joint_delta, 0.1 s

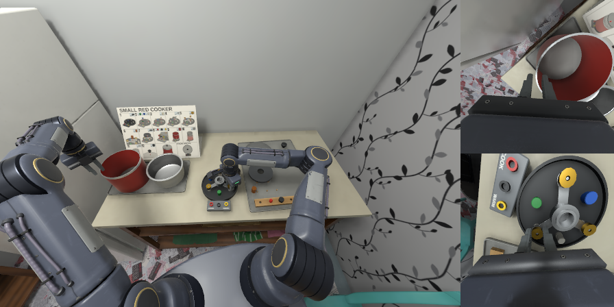R joints 36 74 77 110 -85 92 -35, 427 -116 851, 0 0 -100, 96 29 0, 22. L joints 10 45 -18 51 -6 79 12, 578 438 965, -1 0 -100, 55 -83 0, 18. Torso joints 491. Base. Head -14 47. Camera 51 -20 1504, 66 -17 -74, -25 -97 0

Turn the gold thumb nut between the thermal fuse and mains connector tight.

R498497498499503497640490 L500500500498500502500500 T499 B500500500
